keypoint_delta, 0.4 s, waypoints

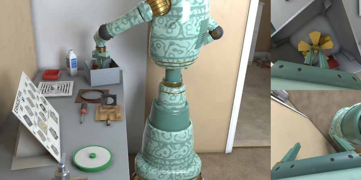R 360 780 2065, 35 94 6, -42 21 -88, 110. L -214 719 1936, 0 100 1, -90 0 44, 18. Base. Camera 1579, 1 41 91, 100 -2 0

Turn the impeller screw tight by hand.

R500500500 L500500500500500467501500532 B500500500
